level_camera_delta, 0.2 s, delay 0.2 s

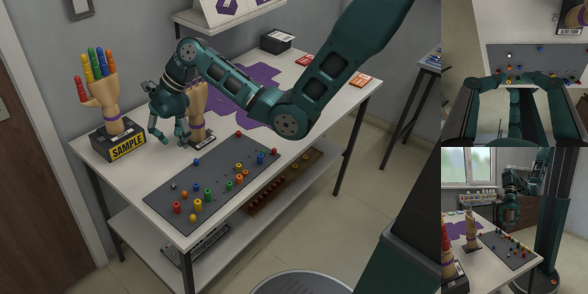R -127 589 709, 1 100 1, 96 -1 29, 30, tips 0 -23 153, 21 12 153, -20 12 153. Base. Camera 790, 0 66 75, 100 1 0

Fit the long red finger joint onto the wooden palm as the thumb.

R499574428499499501501t500500500i500500500m500500500 B500500500
